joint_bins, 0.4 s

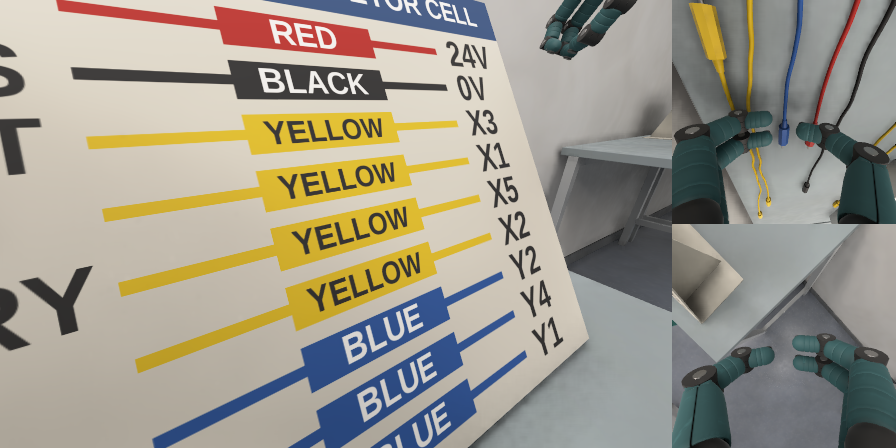R joints 111 69 -70 61 112 -93 32, 620 -297 1042, 7 31 -95, 98 -19 1, 17, tips 0 -18 129, 12 16 130, -12 16 130. L joints 107 58 -108 49 112 -82 39, 592 413 819, -20 13 -97, -86 -50 11, 23, tips 0 21 130, 12 -19 131, -12 -19 131. Torso joints 417. Base. Head 0 23. Camera 193 0 984, 92 0 -39, 0 -100 0

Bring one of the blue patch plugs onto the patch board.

128 128 128 128 128 128 128 35 128 128 128 128 128 128 128 128 128 122 137 128 139 124 136 127 46 128 128 128 128 128 128 128 128 128 128 128 128 128 128 128
